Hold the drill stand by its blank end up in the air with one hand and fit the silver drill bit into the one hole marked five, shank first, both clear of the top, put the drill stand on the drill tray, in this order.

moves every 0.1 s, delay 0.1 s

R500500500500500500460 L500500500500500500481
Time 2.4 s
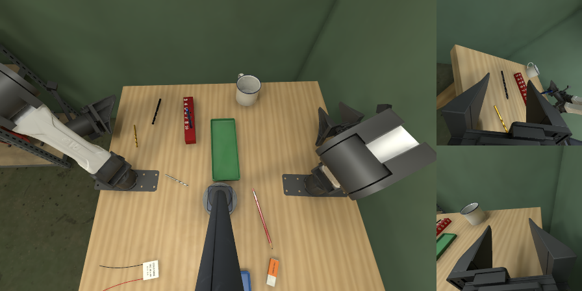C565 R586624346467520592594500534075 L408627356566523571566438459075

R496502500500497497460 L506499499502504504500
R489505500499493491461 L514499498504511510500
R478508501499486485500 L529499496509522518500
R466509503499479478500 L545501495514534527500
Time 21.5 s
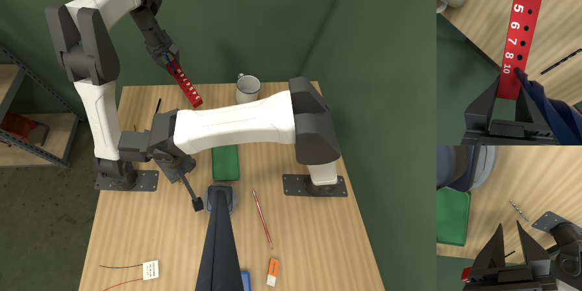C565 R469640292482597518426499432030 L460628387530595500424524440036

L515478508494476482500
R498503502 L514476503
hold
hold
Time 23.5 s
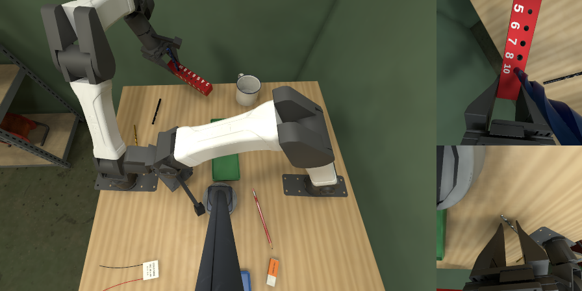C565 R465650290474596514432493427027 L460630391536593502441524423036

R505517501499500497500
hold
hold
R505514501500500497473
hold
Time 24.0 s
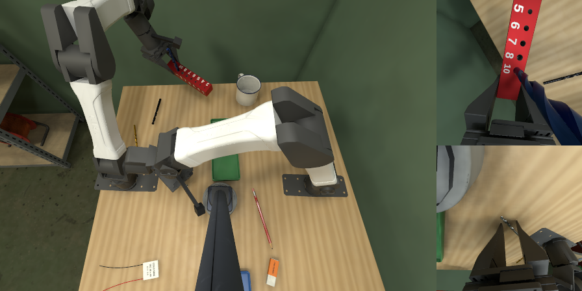C565 R465651290474596514432492427027 L460630391536593502441524423036

R504514500499500497500
R502515498
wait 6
R505505497497500497500
R508489495495501496500
R510470495491504497500
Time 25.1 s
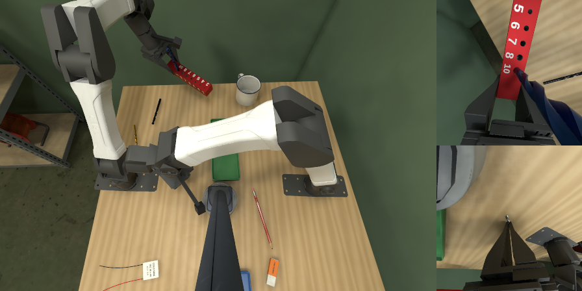C565 R466651291474596515432493427004 L460630391536593502441524423036

R512451497485508498500
R508437508479514502500
R504430522473520506500
R503433533470525508500
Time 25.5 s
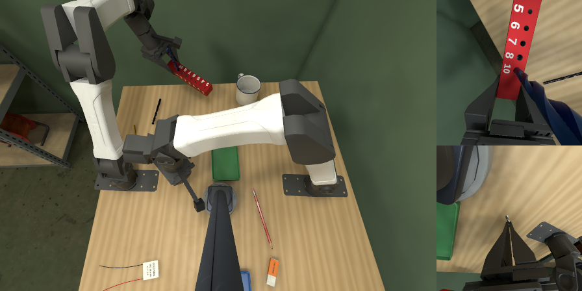C565 R468643291478597505427487432004 L460630391536593502441524423036

R506442539468527508500
R510455539466527505500
R512465537465527503500
R511467538465527503500
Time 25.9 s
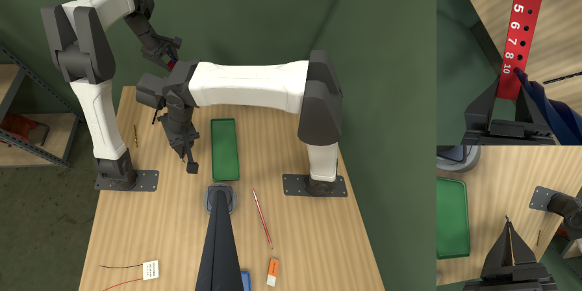C565 R469629307470595487414467461004 L460630391536593502441524423036

R509466539465527503500
R507466541465527504500
R506468542464528503500
R506470543463528503500
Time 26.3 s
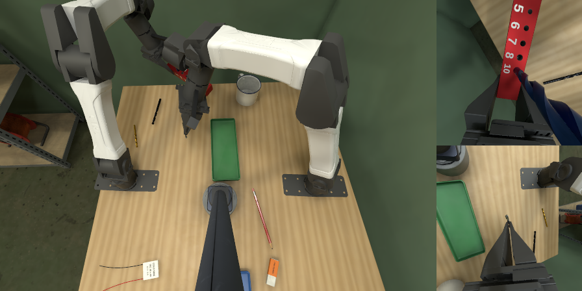C565 R473620322460587471410457496004 L460630391536593502441524423036

R507469544463528502500
R506468546463528503500
R506467547463528504500
R506467549463529504500
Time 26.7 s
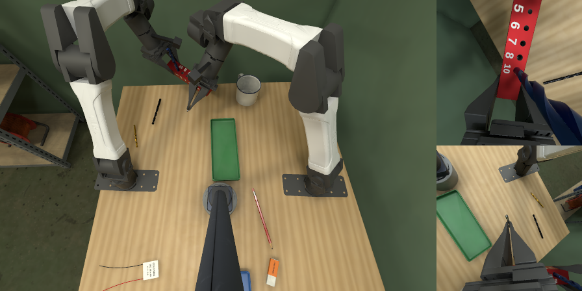C565 R475613338447575461415458533004 L460630391536593502441524423036

R506468550462529504500
R506468554463529504500
R506469557464529505500
R504474558467528506500
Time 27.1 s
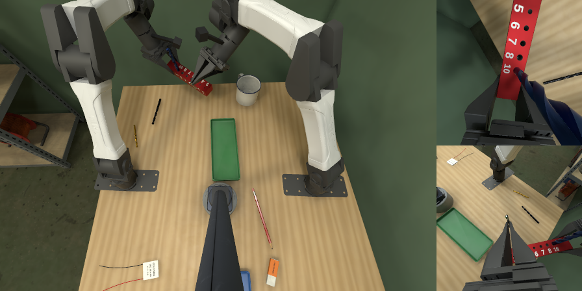C565 R478605355433561458431469565004 L460630391536593502441524423036

R500484555471526506500
R493492542478520506500
R485498524487513506500
R481502507493506505500
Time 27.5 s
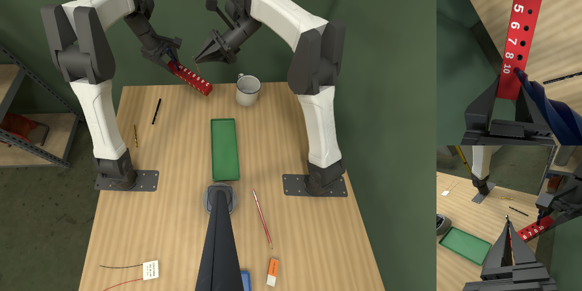C565 R479600370420548464452484586004 L460630391536593502441524423036

R484508494496502502500
R488503489499499501500
R493495490
hold
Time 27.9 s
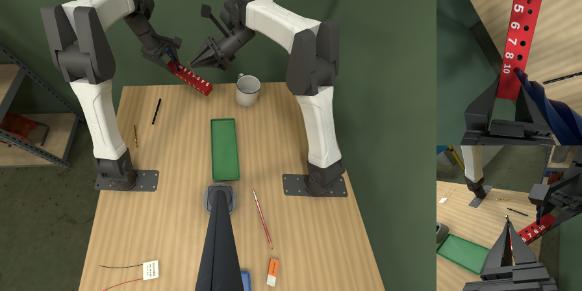C565 R476606369420547462452490587004 L460630391536593502441524423036

hold
hold
R502491499503499505500
R503496500505498507500
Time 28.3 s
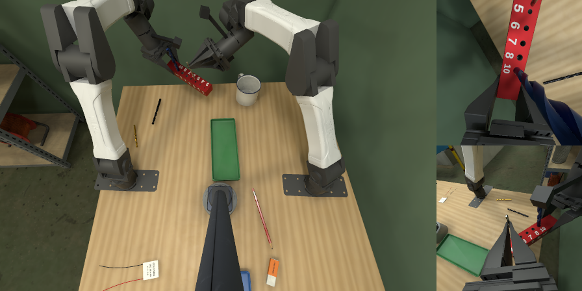C565 R475606369420547462452488587004 L460630391536593502441524423036

R503502500504497509500
R503508500504495510500
R503508500
R504508502502496508500
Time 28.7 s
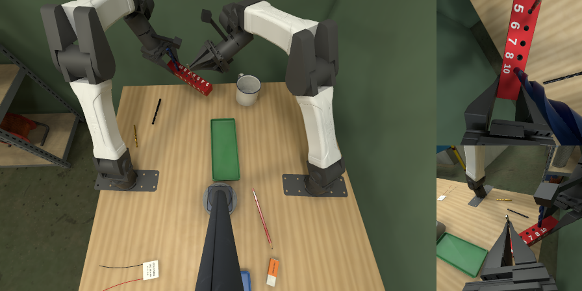C565 R476607369419544462451484586004 L460630391536593502441524423036

R503510502
R502512502498499503500
hold
R501509501
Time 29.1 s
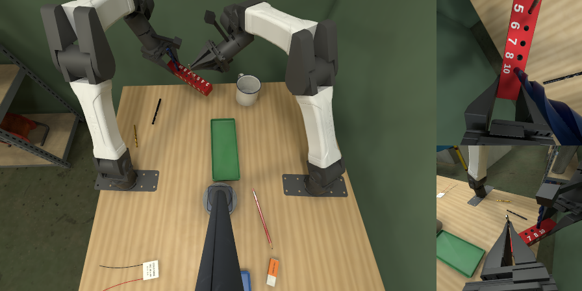C565 R476608369418542461450480584004 L460630391536593502441524423036

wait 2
R502507500495500501500
R503509499493500500500
R504510500
R504512501494500500500
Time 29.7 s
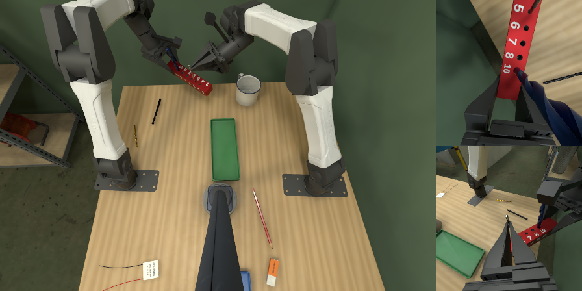C565 R476609369418542461450480584004 L460630391536593502441524423036

R503513502496500501500
R501514503
R500514502
R500513503
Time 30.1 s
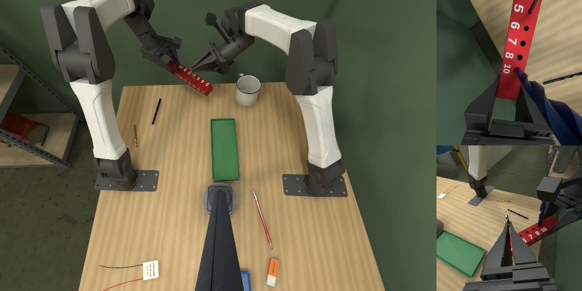C565 R477609369418541460450482585004 L460630391536593502441524423036

R499513502
R499513501498499501500
R498514500
R497514499
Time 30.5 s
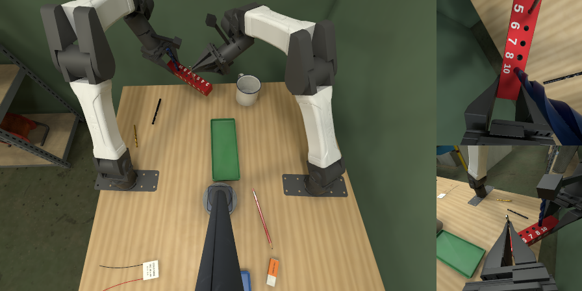C565 R477610369418541460450481585004 L460630391536593502441524423036

R497510503
R499507507499501501500
R501507505498501501500
R503508501498500500500
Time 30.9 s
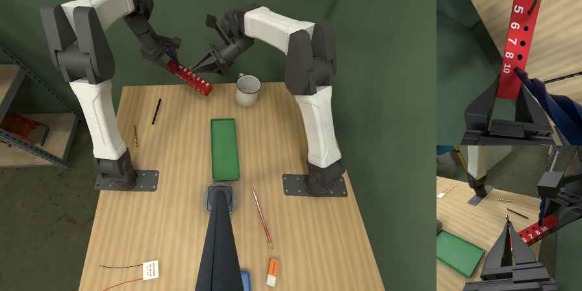C565 R477611369418541460450482585004 L460630391536593503442524423036

R501510500
R498512500499499501500
R498513500
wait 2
R502501499502499504500
R505492497505498507500
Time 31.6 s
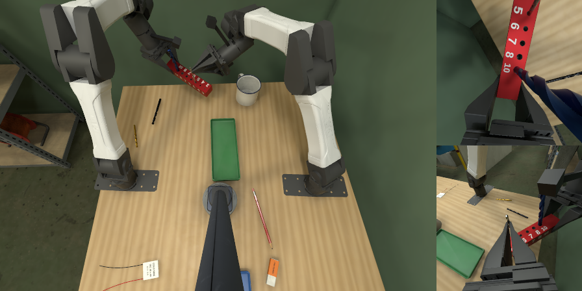C565 R477611369418540460450481584004 L460630391536593503442524423036

R506490497
R506489497504499505500
R505487497
R505487497501500503500
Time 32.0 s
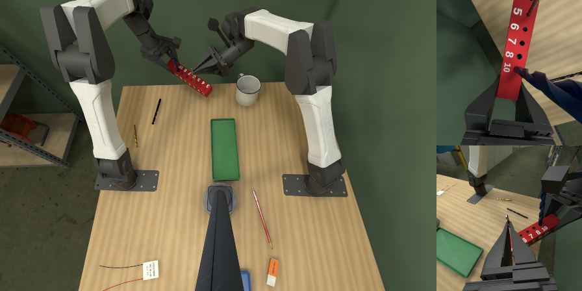C565 R478612369417539460449478583004 L460630391536593503442524423036

R502490497
R498494498501499502500
R496496501500499502500
R494499503
R496502503
R498508501499499501500
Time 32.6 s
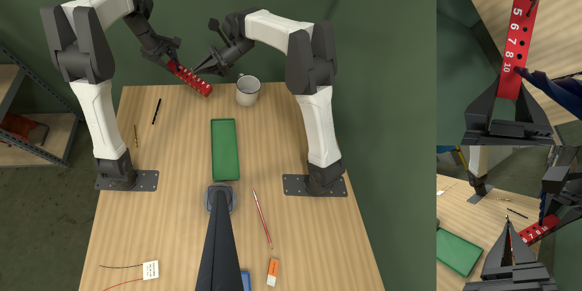C565 R477612369417539460449477583004 L460630391536593503442524423036

R500513500
R501514500497499500500
hold
hold
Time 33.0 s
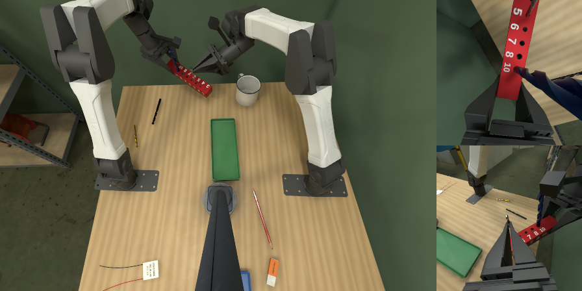C565 R477611369417539460449476583004 L460630391536593503442524423036

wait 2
R501511498496500498500
R501512498495500497500
R501513497495500496500
R502514497495500495500
hold
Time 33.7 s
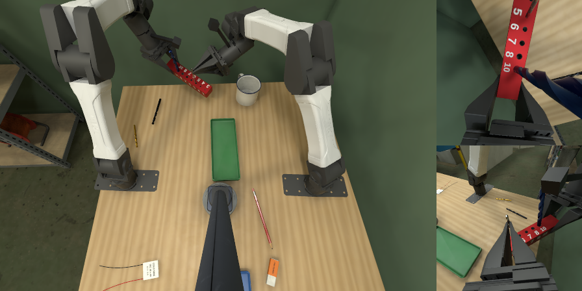C565 R477612369417539460449476583004 L460630391536593503442524423036

hold
R502514499496500495500
R502515499
R501515499496500496500
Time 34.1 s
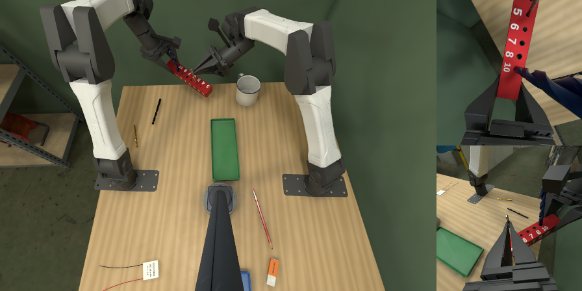C565 R478613369418539459449479583004 L460630391536593503442524423036

R501515499496500496500
hold
R501515499496500496500
R501515498
hold
R500515499
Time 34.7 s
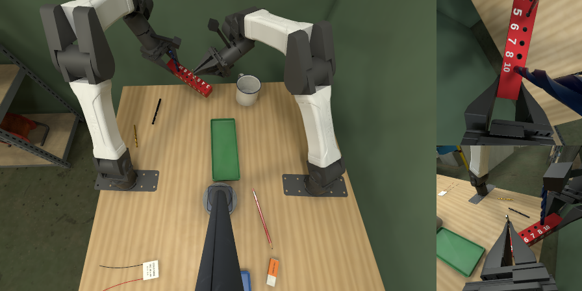C565 R478613368418540458448481583004 L460630391536593503442524423036

R500515500498500497500
R500515500
hold
hold
R500515501
R499515502499500498500
R499515502500500498500
hold
R498515503501500498500
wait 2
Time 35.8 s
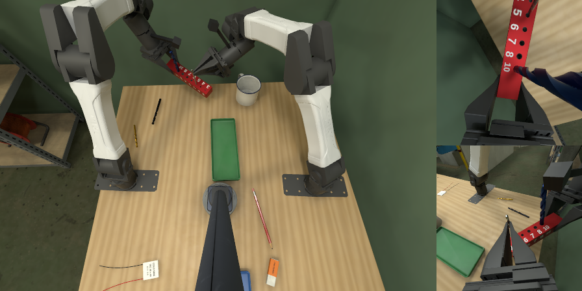C565 R478613368418540459448480583004 L460630391536593503442524423036

R499515502500500498500
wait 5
R500515502500500498500
hold
R499515502
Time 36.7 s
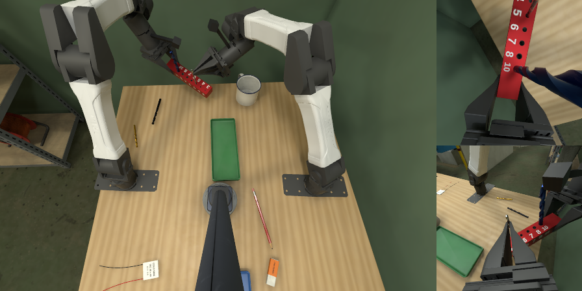C565 R477613369418540459449478583004 L460630391536593503442524422036

hold
R499516501
hold
R500517501498500497500
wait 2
R500517500
R500516499497500496500
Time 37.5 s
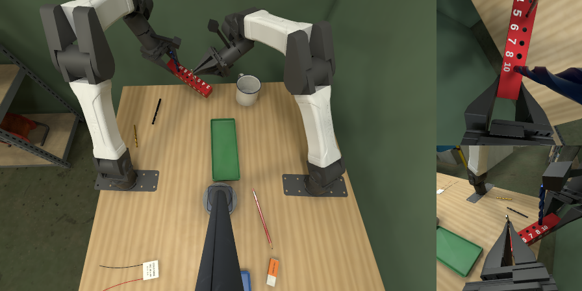C565 R477613369418540460449478583004 L460630391536593503442524422036

R500517499
hold
R501518499496500495500
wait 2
R500518500497500496500
R500517501498500496500
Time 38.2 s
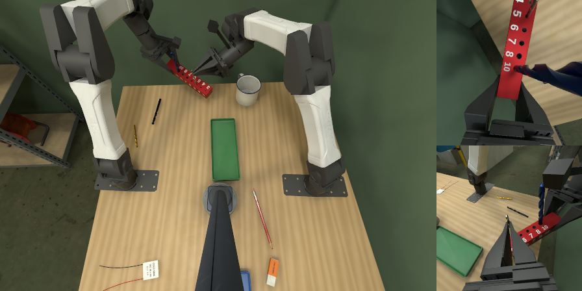C565 R477614369418540459448479583004 L460630391536593503442524422036

R500517501 L515471494
R500517501
R500517502499500497500
hold
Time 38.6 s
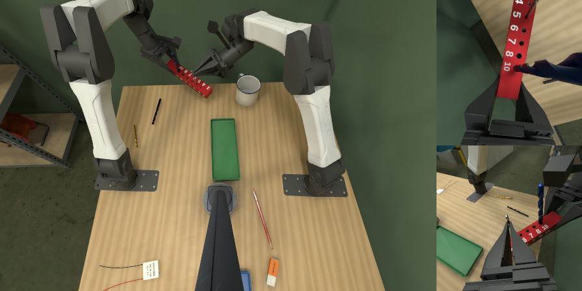C565 R477615369418541459448479583004 L460630391536593503442524422036

hold
hold
R500515501499500497500
L515471494501499488500
hold
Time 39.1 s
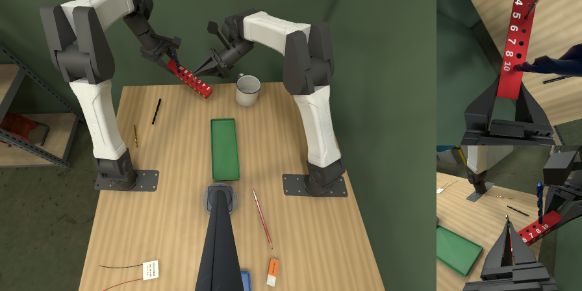C565 R477615369418541459448479583004 L460630391536593503442524422036

L515471494502500488500
L514471493502501488500
hold
L514472493
hold
L515472493502501488500
hold
hold
R500515501 L515471493502501488500
hold
L514471492502502488500
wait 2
L515471493502501488500
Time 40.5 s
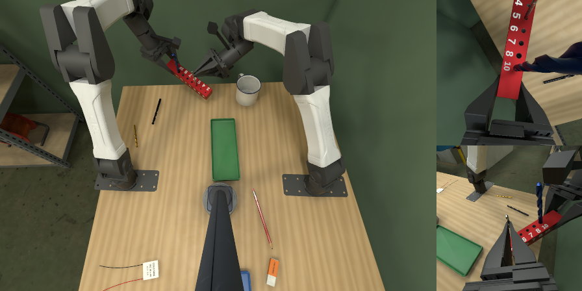C565 R477615369418541459448480583004 L460630391536593503441525423036

R500514500498500497500 L515471493501500488500
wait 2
R501508500498499500500
R502502499499498504500
R503500498501497506500
R503499496503496509500
R504499496505495510500
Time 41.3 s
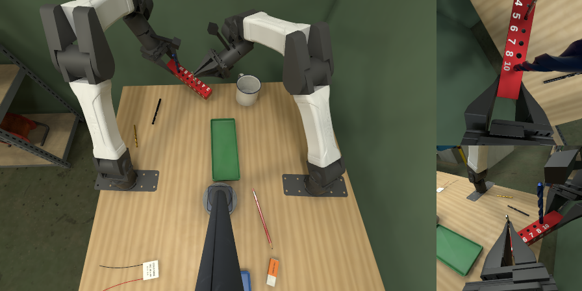C565 R478615369418541459448478583004 L460630391536593503441525423036

R504501496505494511500
R504504497504495510500
R504507498503496508500
hold
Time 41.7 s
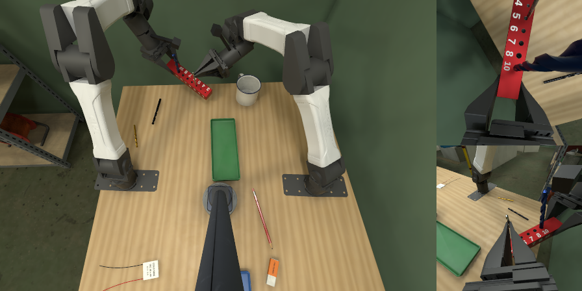C565 R478614368417537458446469579004 L460630391536593503441525423036

R503507501
R503509502499499501500
R502512503499500498500
R502514503499500497500
